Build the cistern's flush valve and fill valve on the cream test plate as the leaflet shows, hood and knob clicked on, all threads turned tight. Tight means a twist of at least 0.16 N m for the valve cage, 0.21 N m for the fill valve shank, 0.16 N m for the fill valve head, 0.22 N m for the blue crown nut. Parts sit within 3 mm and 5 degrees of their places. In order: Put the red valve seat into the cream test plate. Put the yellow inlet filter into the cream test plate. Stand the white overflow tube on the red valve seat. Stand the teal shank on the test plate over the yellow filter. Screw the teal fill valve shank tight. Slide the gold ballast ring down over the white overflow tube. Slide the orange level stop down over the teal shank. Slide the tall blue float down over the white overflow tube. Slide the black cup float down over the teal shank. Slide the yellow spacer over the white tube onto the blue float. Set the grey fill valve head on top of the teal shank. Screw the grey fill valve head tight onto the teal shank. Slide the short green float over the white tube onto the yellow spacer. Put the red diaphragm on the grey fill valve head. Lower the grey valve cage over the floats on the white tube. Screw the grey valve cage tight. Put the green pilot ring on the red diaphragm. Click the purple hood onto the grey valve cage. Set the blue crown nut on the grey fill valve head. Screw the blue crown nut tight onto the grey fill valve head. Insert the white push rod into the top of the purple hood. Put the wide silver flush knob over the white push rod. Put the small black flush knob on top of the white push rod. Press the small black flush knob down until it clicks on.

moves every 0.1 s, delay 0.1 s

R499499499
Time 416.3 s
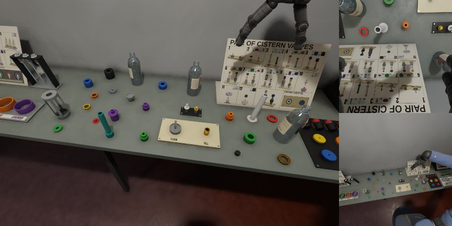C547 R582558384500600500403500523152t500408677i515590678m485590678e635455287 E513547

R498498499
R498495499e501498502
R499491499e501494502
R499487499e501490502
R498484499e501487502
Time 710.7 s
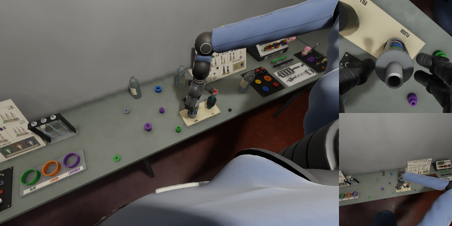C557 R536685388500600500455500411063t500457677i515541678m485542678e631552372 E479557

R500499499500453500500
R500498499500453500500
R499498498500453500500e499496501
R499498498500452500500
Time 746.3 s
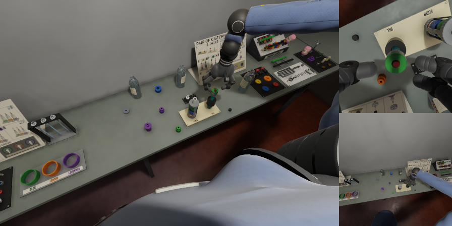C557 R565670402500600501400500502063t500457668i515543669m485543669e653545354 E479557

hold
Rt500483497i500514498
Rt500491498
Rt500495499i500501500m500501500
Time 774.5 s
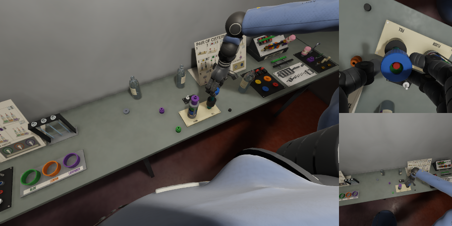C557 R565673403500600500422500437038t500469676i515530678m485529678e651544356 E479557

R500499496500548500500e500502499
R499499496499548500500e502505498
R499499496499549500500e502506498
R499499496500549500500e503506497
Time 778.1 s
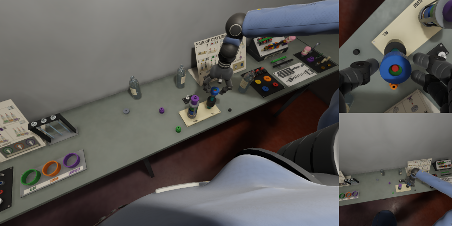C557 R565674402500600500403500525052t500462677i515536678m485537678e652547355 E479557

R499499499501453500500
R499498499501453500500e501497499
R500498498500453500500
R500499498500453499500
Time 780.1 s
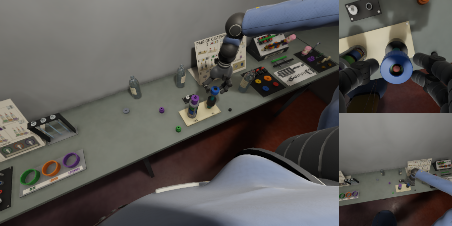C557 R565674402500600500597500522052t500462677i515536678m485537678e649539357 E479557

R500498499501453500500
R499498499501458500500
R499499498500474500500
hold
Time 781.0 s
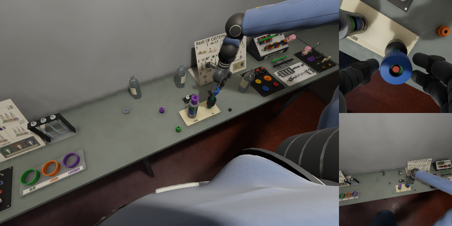C557 R565674403500600500562500579049t500464677i515535678m485535678e649537357 E479557

Rt500505500i500495500m500495500
Rt500499500i500495500m500495500
Rt500501500i500499500m500499500
Rt500506498i500497499m500496499
Rt500512497i500494498m500493498
Rt500513496i500492497m500491497
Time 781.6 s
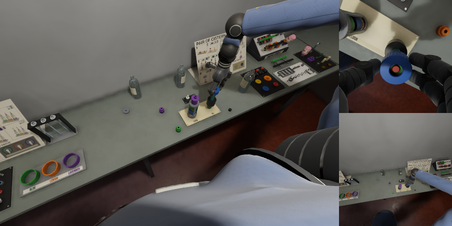C557 R565674403500600500562500578039t500468676i515529678m485530678e649537357 E479557

Ri500492498
R499498499500512500500t500512497i500492498m500491498e499499501
R499498499500532500500
R499498499500544500500
R500498498500548500500e502506498
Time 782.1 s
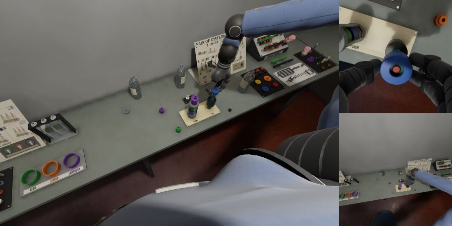C557 R565675403500600500583500555039t500469676i515529678m485530678e649538358 E479557

R500498498500547500500
R499498498500548500500
R500498498500547500500e501504499
R500498498500547500500
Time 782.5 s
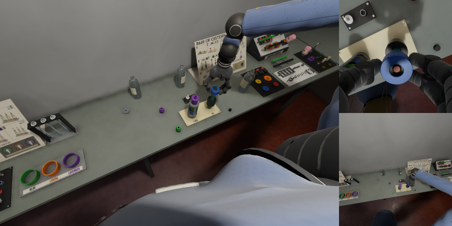C557 R565674403500600500599500486039t500469676i515529678m485530678e650540357 E479557

R499498498500547500500
R499498498500548500500e501506499
R499498498500547500500
R499498498500547500500e500502500
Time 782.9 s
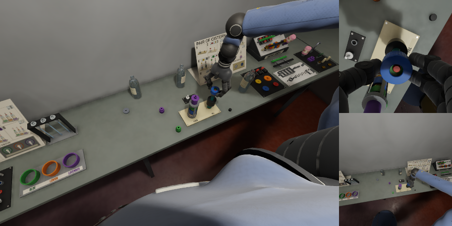C557 R565674403500600500565500424039t500468676i515529678m485530678e650541356 E479557

R499498497500547500500
R499498497500548500500
R499498497500548500500
R499498498500548500500e501504499
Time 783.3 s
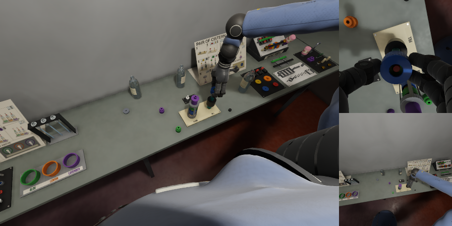C557 R565674403500600501498501400039t500468677i515529678m485529678e651543355 E479557

R498498498500547500500
R498498498500547500500
R498498498500547500500e500503500
R498498498500547500500
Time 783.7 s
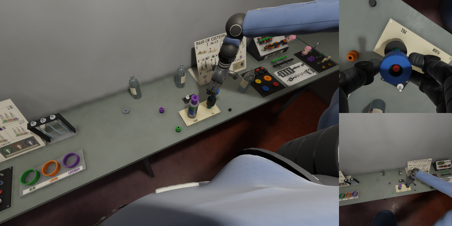C557 R565674403500600501433501426039t500468677i515529678m485529678e651544355 E479557

R498498498500548500500
R498498498500547501500e502503498
R498498498500547501500
R498498498500548500500
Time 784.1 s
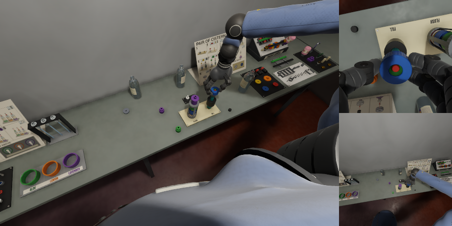C557 R565675403500600501401500489039t500468677i515529678m485529678e652546355 E479557

R498498498500547500500e500503499
R498498499500547501500
R498498499500547501500
R498498498500548500500
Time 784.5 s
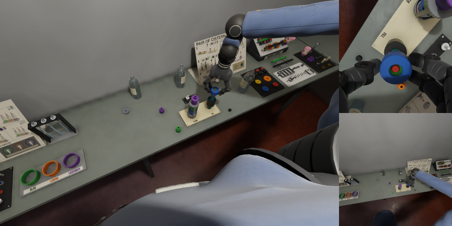C557 R565675403500600500418500558039t500468677i515529678m485529678e652547355 E479557

R498498499500548500500
R498498499500547500500e501501500
R498498498500547500500
R498498499500547500500e502501499
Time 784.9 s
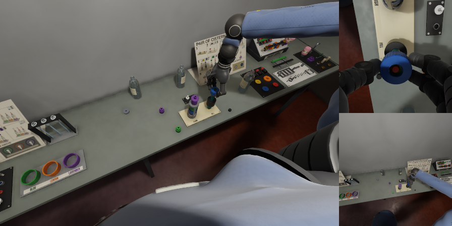C557 R565675403501600500477500597039t500468677i515529678m485529678e652549355 E479557

R499498499501538500500
R499498498501520500500
hold
R499498499
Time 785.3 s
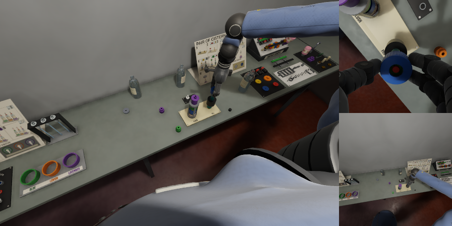C557 R565674402501600501521499598039t500468677i515529678m485530678e652549355 E479557

hold
Rt500507498i500496499m500495499
Rt500501500i500499500m500499500
Rt500499500i500501500m500501500
Rt500498500i500503500m500503500
Rt500497500i500504500m500504500
Rt500495500i500505500m500506500
Ri500504500
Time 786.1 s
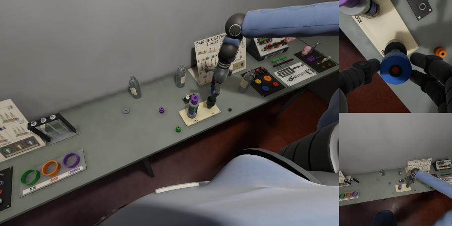C557 R565674403501600501521499598046t500464677i515533678m485533679e652549355 E479557

Rt500498500i500503500m500502500
hold
hold
R499499498500491500500
R499499498500472500500
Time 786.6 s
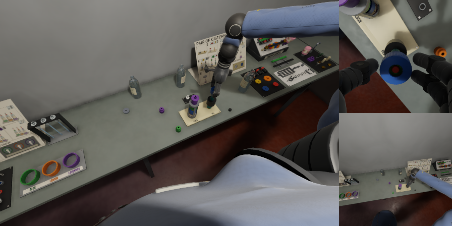C557 R565674403500600501519499598052t500461677i515536678m485537679e652549355 E479557

R499498499500458500500e500497500
R500498499500454500500
R500498499500453500500
R499498499500453500500e500498500
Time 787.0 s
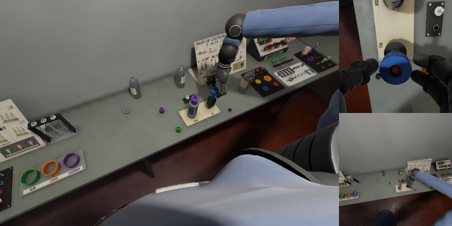C557 R565675402500600500459500591052t500461677i515536678m485537679e652548355 E479557

R499498499500452500500
R499498499500453500500e499496501
R500498498500453500500
R499498499501453500500
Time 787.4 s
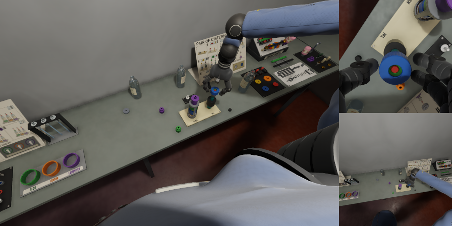C557 R565675403500600500409500541052t500461677i515536678m485537679e652547355 E479557

R500499498501453499500e500498500
R500498498500452499500
R499498499500452500500
R499498499500453500500e500497500
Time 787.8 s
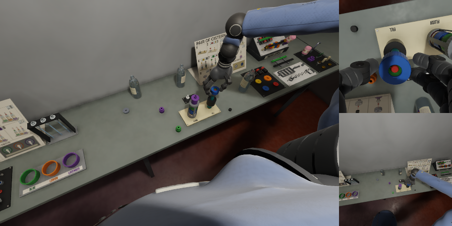C557 R565674403500600500405500470052t500461677i515536678m485537679e652545355 E479557

R500499499500453500500
R499498499500452500500
R499498498500453500500e499496501
R499498498500453500500
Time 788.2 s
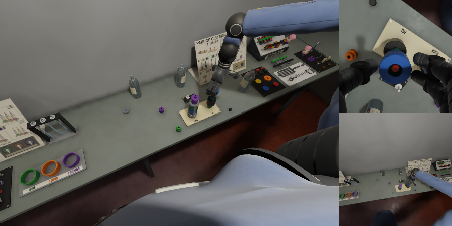C557 R565674403500600500449500414052t500461677i515536678m485537679e652544355 E479557

R499498499501452500500
R499499499501453500500e498499501
R499498499500453500500
R499498498500453500500e497496502
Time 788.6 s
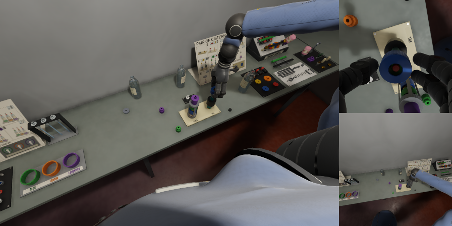C557 R565674403500600500519500402052t500461677i515536678m485537679e651543356 E479557

R499498498500453500500
R499498499501453500500
R500499499501452500500e498497501
R500499498500452500500
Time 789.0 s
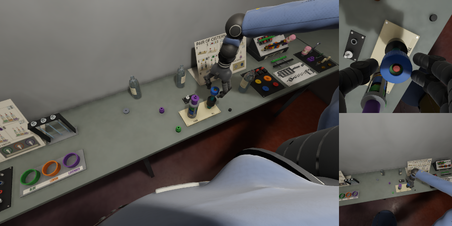C557 R565674403500600500579500438052t500461677i515536678m485537679e650541356 E479557

R499498498500452500500
R499498498500453500500
R500498499500453500500e497495502
R500498499500453500500
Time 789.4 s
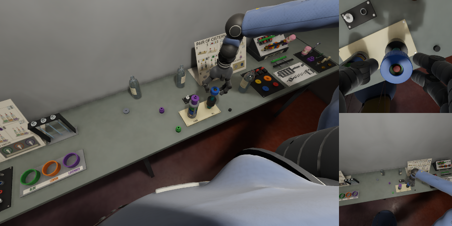C557 R565674402500600500600500507052t500461677i515536678m485537679e650540357 E479557

R499498498501453500500
R499499498501453500500
R500499499500459500500e497496502
R500499499500477500500
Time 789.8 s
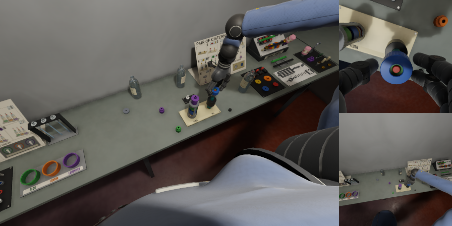C557 R565674403500600500571500570052t500461677i515536678m485537679e649538357 E479557

R499498499
R499498498
hold
Rt500506500i500495500m500494500
hold
